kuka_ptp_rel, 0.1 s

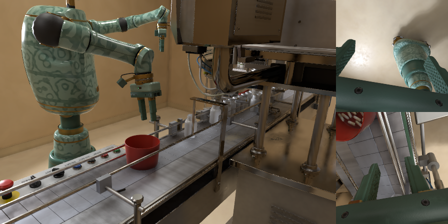R joints 121 81 -133 113 101 -85 17, 396 -461 112, 13 -14 -98, -65 73 -19, 40. L joints 104 56 -85 88 143 -131 81, 492 355 286, 0 0 -100, 0 -100 0, 110. Torso joints 405. Camera 375 -1359 416, 9 95 -30, 100 -9 3

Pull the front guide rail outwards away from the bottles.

R: PTP_REL {A1 -0.57, A2 -0.66, A3 -0.16, A4 -0.81, A5 -0.12, A6 0.61, A7 -0.73}
L: PTP_REL {A1 0.07, A2 0.02, A3 -0.04, A4 0.06, A5 0.10, A6 -0.04, A7 0.08}
